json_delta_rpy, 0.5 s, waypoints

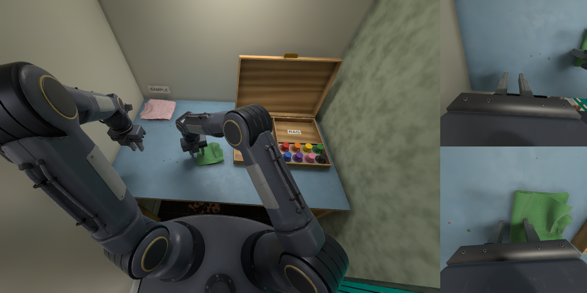R 467 155 20, 0 -7 -100, 32 -94 7, 41. L 400 383 142, 0 0 -100, 3 -100 0, 22. Base. Head 5 55. Camera 45 8 708, 57 5 -82, 9 -100 0

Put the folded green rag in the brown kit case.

{"right": {"position": {"x": 0.7, "y": -0.6, "z": -7.8}}, "left": {"position": {"x": 0.3, "y": -0.3, "z": -0.1}, "rotation": {"roll": 0.0, "pitch": -0.1, "yaw": 0.3}}, "base": {"forward": 0.0, "left": -0.1, "turn_left": 0.0}, "head": {"pan": -0.1, "tilt": 0.0}}
